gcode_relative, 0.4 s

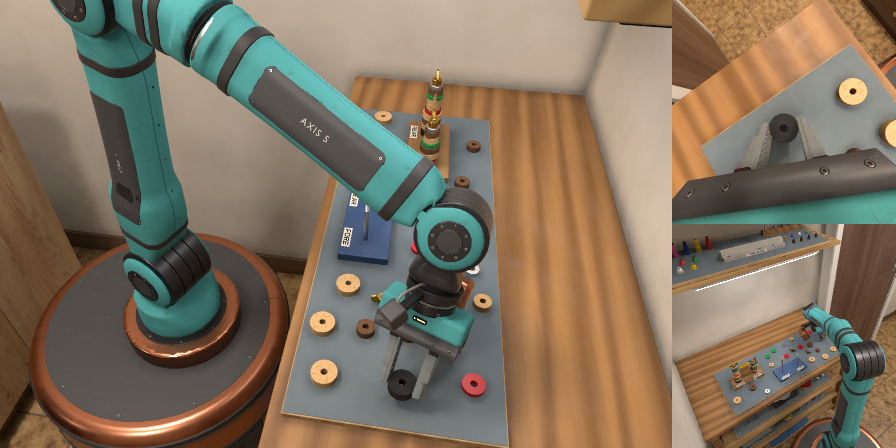R 543 -330 49, -17 -38 -91, -91 41 0, 36. Camera 496 -712 712, -8 70 -71, 99 12 0

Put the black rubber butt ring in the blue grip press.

G91 G1 X-12.3 Y64.6 Z52.5 A0.0 B-0.1 C9.1 S26.2
